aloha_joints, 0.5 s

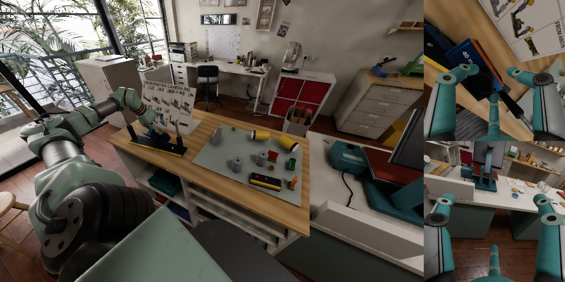R joints 137 53 105 124 47 130 58, 272 -542 204, 95 10 -29, 2 -97 -25, 142, tips 0 -82 147, 71 41 147, -71 41 147. L joints 119 99 -119 79 -110 75 -33, 373 715 124, 42 6 -91, 90 13 42, 60, tips 0 34 146, 35 -20 148, -34 -21 148. Torso joints 413. Base. Head 42 41. Camera 87 58 596, 56 50 -66, 67 -75 0
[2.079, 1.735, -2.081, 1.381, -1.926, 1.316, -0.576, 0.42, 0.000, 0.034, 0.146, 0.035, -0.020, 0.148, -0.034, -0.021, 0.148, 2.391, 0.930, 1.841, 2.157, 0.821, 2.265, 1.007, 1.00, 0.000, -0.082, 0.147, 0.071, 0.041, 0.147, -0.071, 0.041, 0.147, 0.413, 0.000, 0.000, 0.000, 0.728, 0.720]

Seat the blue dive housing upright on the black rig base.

[2.066, 1.697, -2.153, 1.312, -1.787, 1.222, -0.701, 0.31, 0.000, 0.034, 0.146, 0.013, -0.013, 0.141, -0.014, -0.013, 0.142, 2.393, 0.932, 1.839, 2.156, 0.820, 2.266, 1.006, 1.00, 0.000, -0.082, 0.147, 0.071, 0.041, 0.147, -0.071, 0.041, 0.147, 0.413, 0.000, 0.000, 0.000, 0.728, 0.720]
